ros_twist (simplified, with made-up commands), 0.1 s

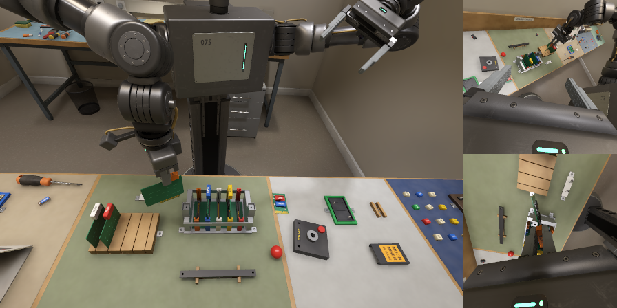R 526 -251 221, 0 0 -100, -98 -21 0, 11. L 452 198 471, 26 -77 -58, -79 -51 33, 110. Base. Camera 873 -222 639, -66 26 -71, 29 95 7

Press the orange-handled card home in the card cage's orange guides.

right_twist: {linear: {x: -0.011, y: 0.089, z: -0.001}, angular: {x: -0.01, y: 0.00, z: 1.33}}
right_gripper: {position: 0.000}
left_twist: {linear: {x: 0.000, y: 0.000, z: 0.000}, angular: {x: 0.00, y: 0.00, z: 0.00}}
left_gripper: {position: 0.110}
cmd_vel: {linear: {x: 0.000, y: 0.000}, angular: {z: 0.00}}
